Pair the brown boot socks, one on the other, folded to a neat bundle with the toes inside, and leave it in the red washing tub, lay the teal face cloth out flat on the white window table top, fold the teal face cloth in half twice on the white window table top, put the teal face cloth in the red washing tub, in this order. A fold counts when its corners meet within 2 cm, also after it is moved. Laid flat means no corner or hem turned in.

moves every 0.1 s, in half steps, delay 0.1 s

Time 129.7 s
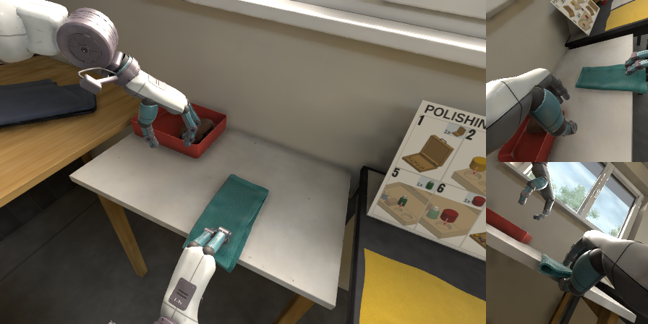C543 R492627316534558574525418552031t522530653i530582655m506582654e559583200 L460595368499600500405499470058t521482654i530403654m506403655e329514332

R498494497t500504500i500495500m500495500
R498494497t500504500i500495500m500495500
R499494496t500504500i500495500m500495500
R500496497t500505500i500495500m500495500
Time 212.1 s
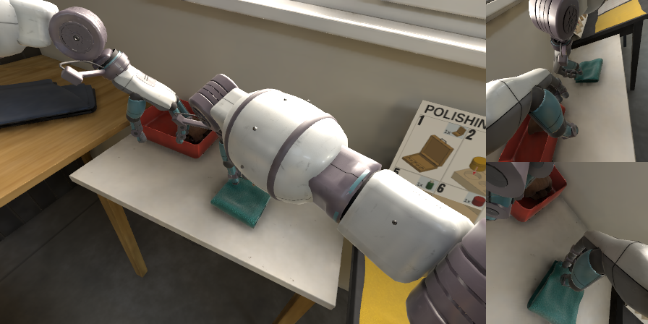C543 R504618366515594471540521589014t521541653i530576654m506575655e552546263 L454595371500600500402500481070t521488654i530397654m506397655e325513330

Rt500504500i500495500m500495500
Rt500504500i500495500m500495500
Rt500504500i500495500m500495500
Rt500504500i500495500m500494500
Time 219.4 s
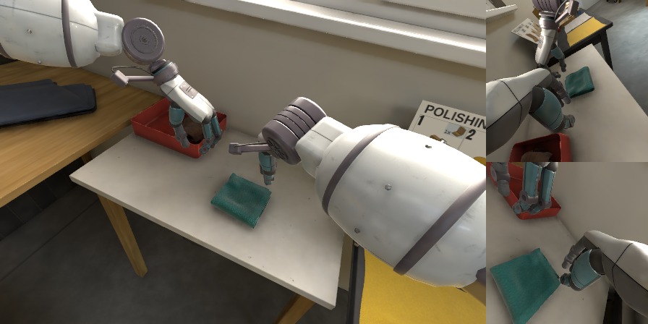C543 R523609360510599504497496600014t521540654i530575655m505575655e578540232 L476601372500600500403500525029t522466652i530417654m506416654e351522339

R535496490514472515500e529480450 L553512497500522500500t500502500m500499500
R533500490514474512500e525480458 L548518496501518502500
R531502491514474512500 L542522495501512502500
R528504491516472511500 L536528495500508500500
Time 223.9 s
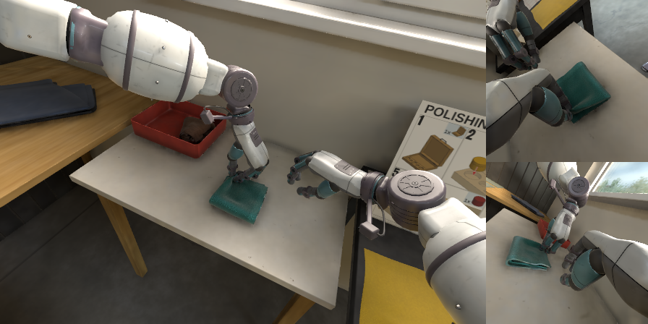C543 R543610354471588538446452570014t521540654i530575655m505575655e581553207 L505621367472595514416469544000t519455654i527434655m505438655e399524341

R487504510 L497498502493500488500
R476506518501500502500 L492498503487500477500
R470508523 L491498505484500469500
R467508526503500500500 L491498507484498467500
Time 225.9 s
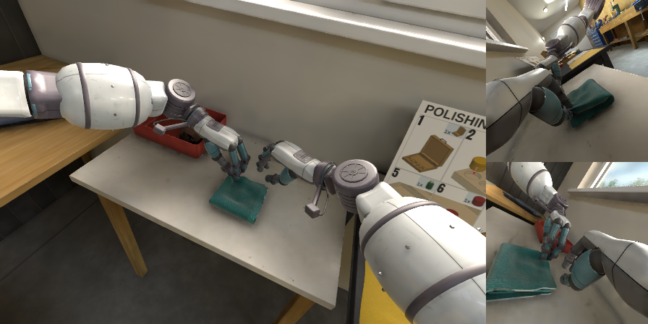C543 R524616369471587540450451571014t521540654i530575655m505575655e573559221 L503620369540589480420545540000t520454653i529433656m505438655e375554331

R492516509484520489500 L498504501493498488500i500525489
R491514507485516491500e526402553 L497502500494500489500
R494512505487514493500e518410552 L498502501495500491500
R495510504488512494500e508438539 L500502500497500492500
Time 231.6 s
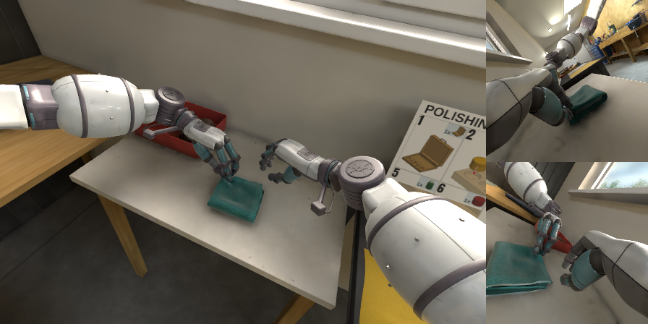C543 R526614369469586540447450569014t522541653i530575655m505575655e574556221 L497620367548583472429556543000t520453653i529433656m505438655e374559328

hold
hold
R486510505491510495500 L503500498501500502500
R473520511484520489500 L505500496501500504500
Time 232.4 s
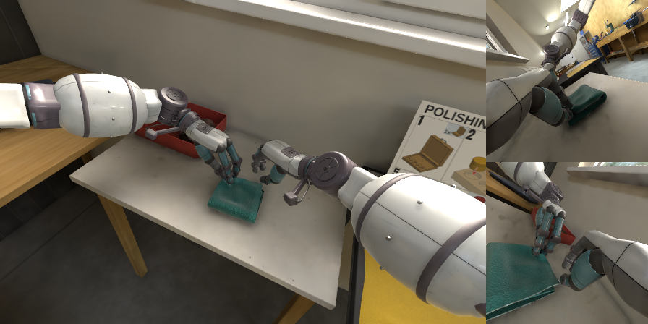C543 R521619371481592533455462581014t522541653i530575655m505575655e578543230 L498620366545585472428553544000t520453653i529433656m505438655e375558328

R489518499489512496500e500454533 L503508498501500502500
R489520499492510496500e492506509 L503512498501500502500
R494514499495506496500e492526496 L504508499501500502500
Re496518495
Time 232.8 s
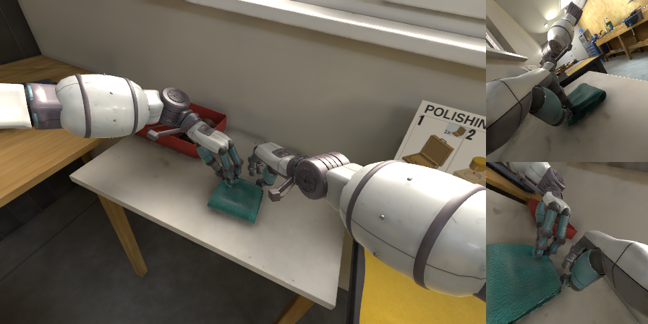C543 R519623371487595529461468586014t521541653i530575655m505575655e579534237 L499622366544586473427552544000t520453653i529433656m505438655e376558328

hold
R498500501
R498502501 L500502500
hold
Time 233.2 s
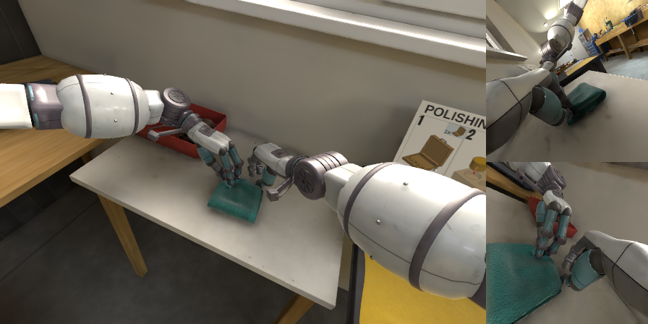C543 R519623371487595528461469587014t521541653i530575655m505575655e578536236 L499622365544586473427551544000t520453653i529433656m505438655e376558328

hold
hold
R500502500t500499501 L500502500
R500504500
hold
R500504500
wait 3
Rt500498500 L498502501
L495502504
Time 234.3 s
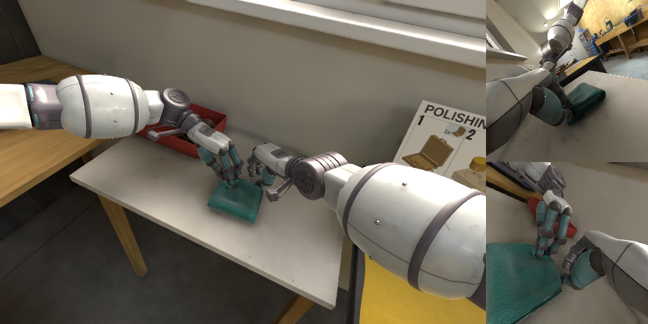C543 R519623371487595528461469587013t521541654i530575655m505575655e578536236 L499622365544586473427551544000t520453653i529433656m505438655e376558328

L492504506
L491502507
L489502506
L489502506
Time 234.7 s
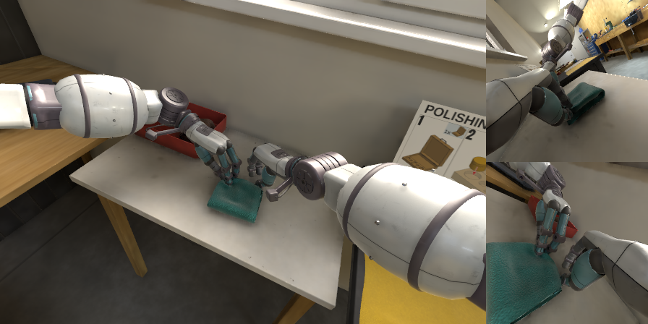C543 R519623371487595528461469587014t521541653i530575655m505575655e578536236 L497622366544586473427552544000t520453653i529433656m505438655e375558328

L494504505
hold
Rt500498500
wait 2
L498500501t504475490i500519492m501506496
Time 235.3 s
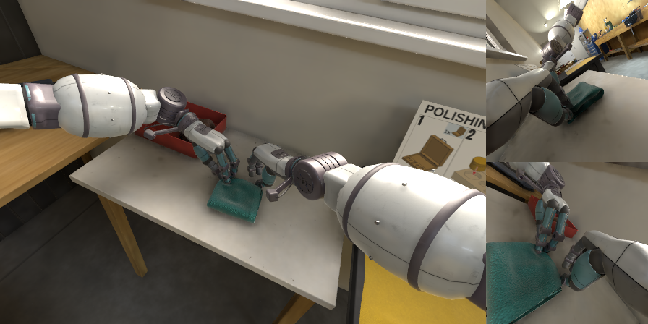C543 R519623371487595528461469587014t521541653i530575655m505575655e578536236 L496622367544586473427552544000t520453653i529433656m505438655e375558328

Rt499497501 Lt502492496i501501498m501494498
Lt501507500i500488500m501488499
Lt500511501i499485501m500486500
Lt501513502i499490499m500486501
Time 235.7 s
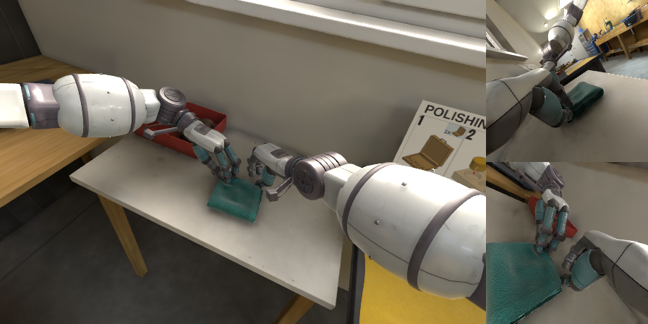C543 R519623371487595528461469587014t521541653i530575655m505575655e578536236 L496622367544586473427551544007t521455652i530426656m506429653e374558328

Lt501510501i500497499m500494501
Lt501509500i500501498
Li500501500
Rt500498501 Lt500507501i500501500m500501500
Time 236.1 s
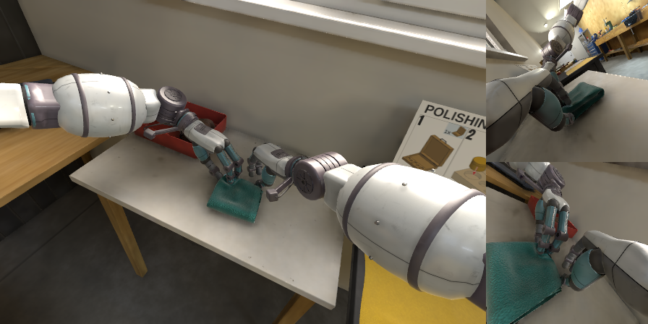C543 R519623371487595528461469587014t521541653i530575655m505575655e578536236 L496622367544586473427552544022t522463652i530420654m506420655e374558328

L500500500t500501501i500501500
Lt501492499i500505498m500503499
Rt500497500 Lt501485496i500509497m500505498
L501500502t501486496m500505498
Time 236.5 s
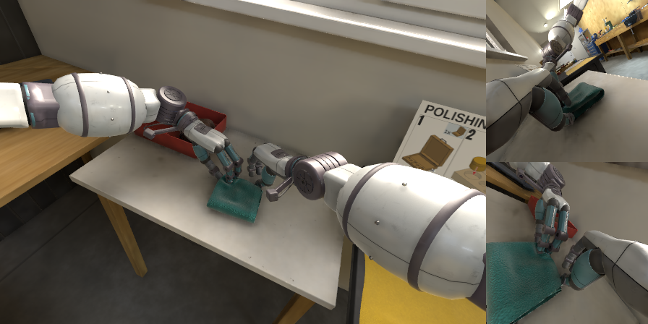C543 R519623371487595528461469587014t521541654i530575655m505575655e578536236 L496622367544586473427551545016t522460652i530424653m506422654e374558328

Lt500494498i500503499m500502499
Lt500501501i500500501
L500502500t499504502i500498501m500499501
Lt499505502i500498501
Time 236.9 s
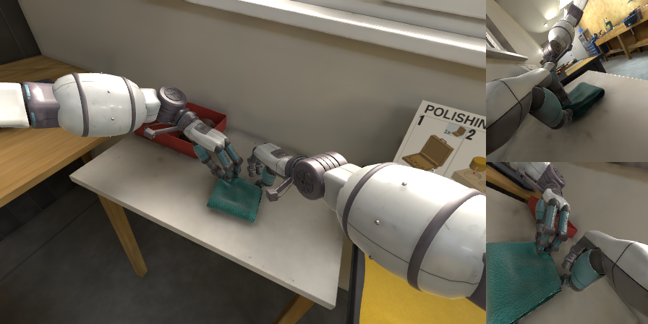C543 R519623371487595528461469587014t521541653i530575655m505575655e578536236 L496622367544586473427551544007t522453650i530427653m506425653e374558328

hold
Lt500503501
hold
Rt500498501 Lt500502501i500499501
Lm500500501
L502498499t500503501i500498501m500498501
L505494496t500506500i500495500m500495500
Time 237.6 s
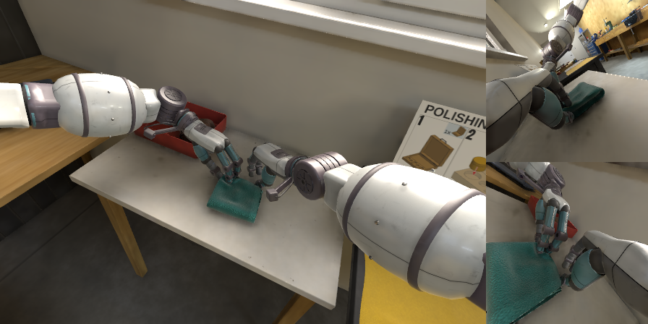C543 R519623371487595528461469587014t521541653i530575655m505575655e578536236 L496622367544586473427551544014t521459653i530424655m506424654e375558328

L509488493t500508500i500493500m500492500
L514484492t500507500i500494500
L514488492i500496500
L512498493
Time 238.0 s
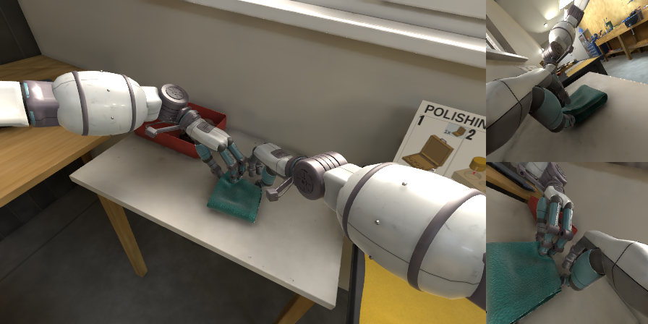C543 R519623371487595528461469587014t521541653i530575655m505575655e578536236 L499619365544586473427551544030t521467653i530417655m506417654e374558328

L506506495
L502508499
hold
hold
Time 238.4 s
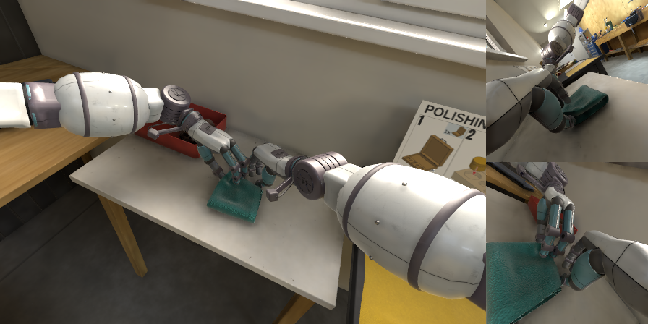C543 R519623371487595528461469587014t521541653i530575655m505575655e578536236 L500620365544586473427551544032t521468653i530416655m506416654e375558328

hold
L502502499
hold
L501504502
L501504502
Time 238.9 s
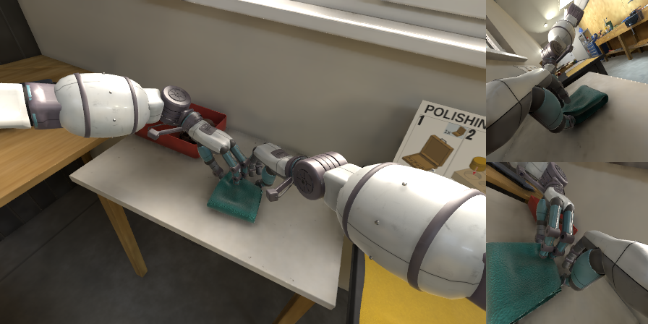C543 R519623371487595528461469587014t521541653i530575655m505575655e578536236 L500620365544586473427551544032t521468653i530416655m506416654e375558328

L500504500
Rt500497500
L500502500
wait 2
R507492502502498503500 L485492504501498502500
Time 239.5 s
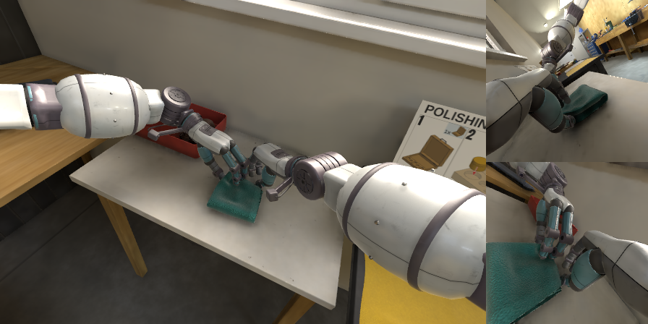C543 R519623371487595528461469587014t521541653i530575655m505575655e578536236 L500621365544586473427551544032t521468653i530416655m506416654e375559328

R514480505506494505500e509468505 L471484508501496502500
R518476504508490504500e509488493 L463478508502490503500
R513482497508490504500t500501500e505522474 L466478498502486506500
R514484492508488504500t500502500e499548460 L466478496503482508500
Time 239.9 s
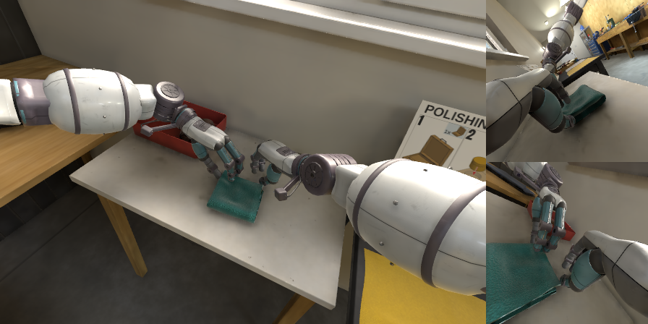C543 R521620372484594531458465584016t521538653i530575655m505575655e579533236 L495618366544587476424550542032t521468653i530416655m506416654e368557328

R515478491509486505500e495568451 L464470495505480509500
R519480485511484507500e488582446 L455468491504476512500
R520484487511486507500e486570455 L455470491504474512500
R519482493509488505500e488544471 L465470497503480508500
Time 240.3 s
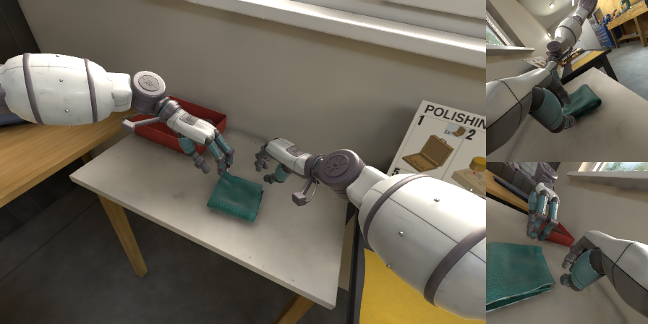C543 R524616369477591535452458577015t521540653i530575655m505575655e578546227 L486613365539591485415542531032t521468653i530416655m506416654e351551328

R508492494506492505500e491526485 L478484497501488504500
R503500498e497512492 L492496499500494503500
Re499502498
hold
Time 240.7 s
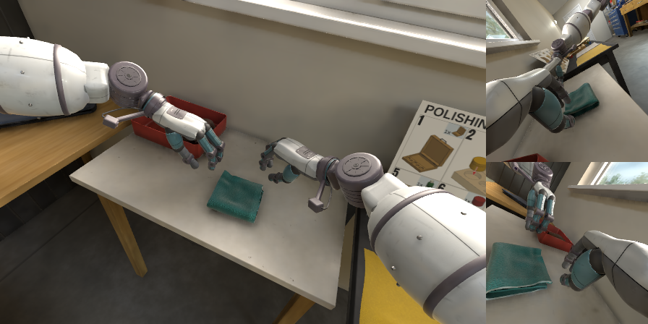C543 R526613368472588538449453572014t521540653i530575655m505575655e577552222 L481608365536593491410537522032t521468653i530416655m506416654e342545328

hold
R494502502492508493500t500497500i500503500m500503500
R490504503483518488500e529422531
R491498505480520487500t500498500e527410538
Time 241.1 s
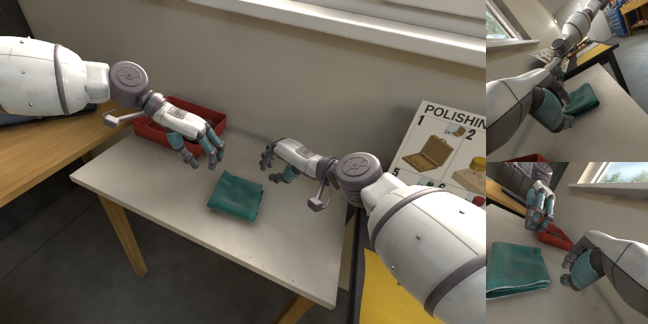C543 R526614368474590536450455574016t521540653i530575654m505576655e578549223 L481609364536593491410537522032t521468653i530416655m506416654e342545328

R493502501481518489500e517418538
R493500501483518491500e508440534 L500500500
R491502502481520492500e497476525
R492506503477522490500e489502521
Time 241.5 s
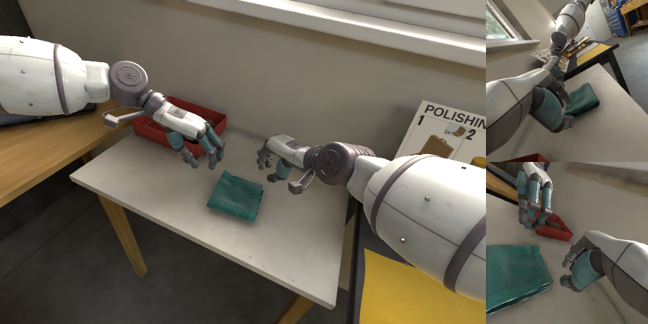C543 R525614369486595527458470585020t521538653i530578655m505578655e582532231 L481608365536593491410538522032t521468653i530416655m506416654e342545328

R493498508477524490500e485504527
R489502506474526490500
R491502507473526491500
R491500507474526492500
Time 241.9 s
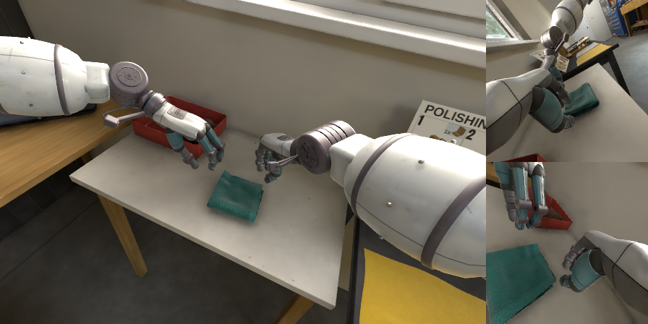C543 R523615369496599511472488595020t521538653i530578655m505578655e579533237 L481609364536593491410537522032t521468653i530416655m506416654e342545328

R492504506472524494500
R491506505474524495500
R491504505472524496500
R491504505472526496500
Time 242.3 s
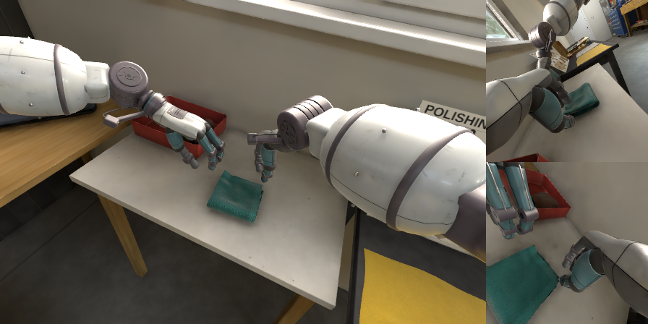C543 R522616369500600491490509599020t521538653i530578655m505578655e573532247 L481609365536593491410537522032t521468653i530416655m506416654e342545328

R492504506472526499500e465486553
R492510506473524501500
R494516505471524502500
R495522504472524504500
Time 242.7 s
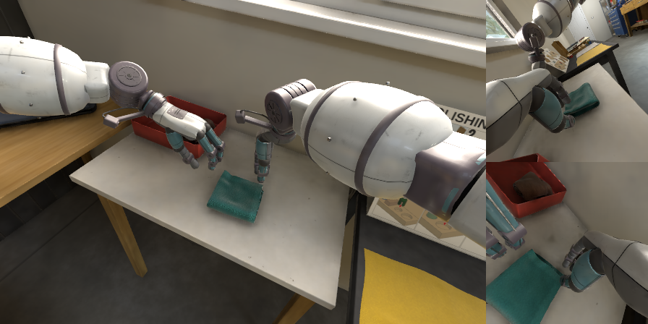C543 R520617369497596471509529595020t521538653i530578655m505578655e566530257 L481609365536593491410537522032t521468653i530416655m506416654e342545328

R495524504475522504500
R497524502480518503500
R497516502488510501500
R498506501496504501500
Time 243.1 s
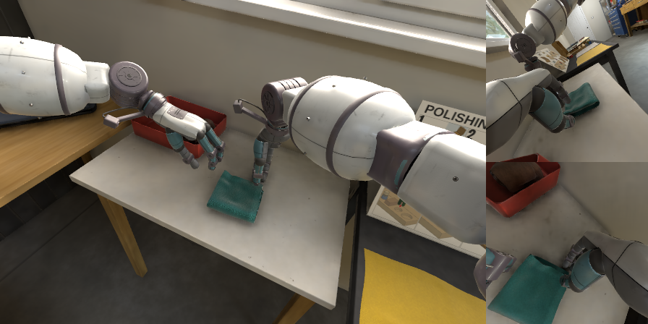C543 R519622369488588455522547585020t521538653i530578655m505578655e557532265 L481609365536593491410537522032t521468653i530416655m506416654e342545328

hold
hold
R499502496
R499504493500500497500
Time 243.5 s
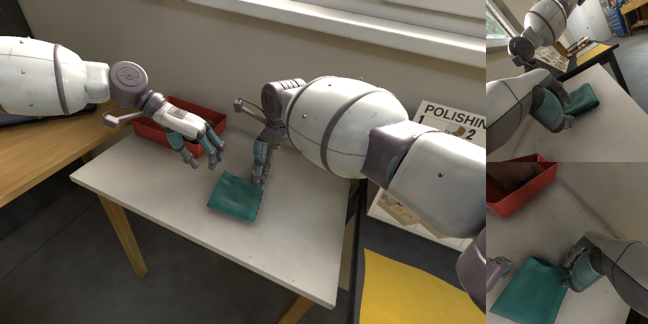C543 R518622369486587453524549584020t521538653i530578655m505578655e556533266 L481609364536593491410537522032t521468653i530416655m506416654e342545328

R499504488
R496500485
R497500482
R494500482
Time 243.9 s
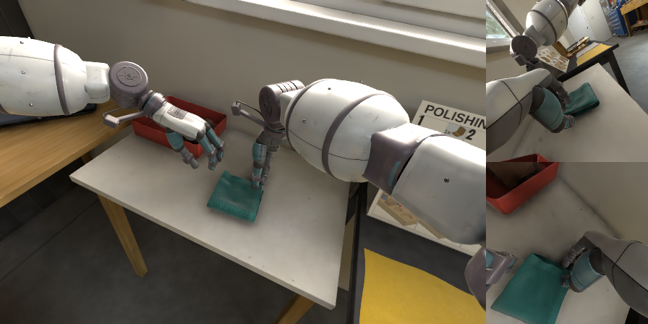C543 R518623367487588453524548584020t521538653i530578655m505578655e558533265 L481609365536593491410537522032t521468653i530416655m506416654e342545328

R494500482
R496500485
R498500491
hold
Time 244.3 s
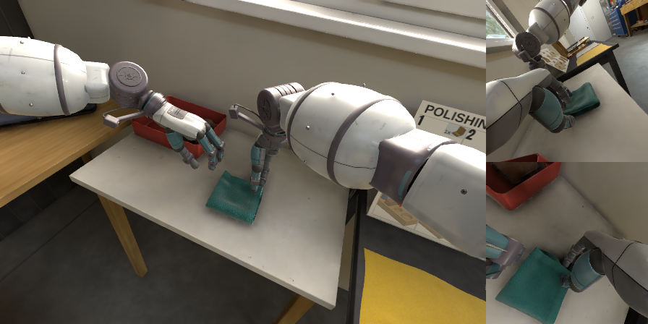C543 R517623363487588453524548584020t521538653i530578655m505578655e560533262 L481609364536593491410537522032t521468653i530416655m506416654e342545328

hold
hold
R499500496501506502500e505494496
R498500491501512502500
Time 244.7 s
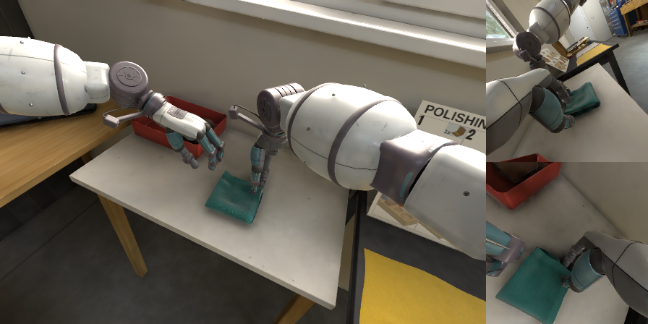C543 R517623363487587453525548584020t521538653i530578655m505578655e560533262 L481609365536593491410537522032t521468653i530416655m506416654e342545328

R497498490501514502500
R496502488500514500500
hold
hold
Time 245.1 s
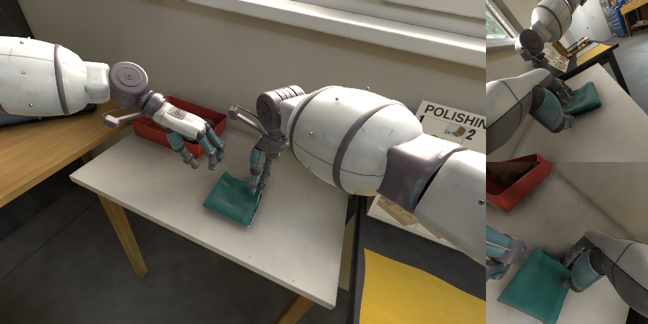C543 R516623361482588455533548581020t521538653i530578655m505578655e562533260 L481609364536593491410537522032t521468653i530416655m506416654e342545328

hold
hold
R509494515500496500500
R518486529504490499500
R514478525513482497500
